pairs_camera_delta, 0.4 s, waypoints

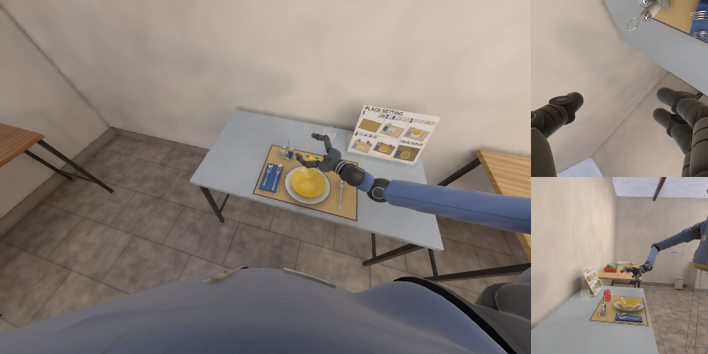R 202 -146 852, -57 -55 61, -56 80 20, 95, tips 0 -60 177, 15 58 178, -15 58 178. Base. Head 4 55. Camera 911, -1 -57 -82

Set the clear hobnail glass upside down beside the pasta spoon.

position x=+41 y=-73 z=+7 rotation rx=+12.7 ry=+27.1 rz=-5.0 grip=+1 thumb thumb_x=+0 thumb_y=+0 thumb_z=+0 index index_x=+0 index_y=+0 index_z=+0 middle middle_x=+0 middle_y=+0 middle_z=+0 | base forward=+0 left=+0 turn_left=+0.0 | head pan=-0.1 tilt=+0.0
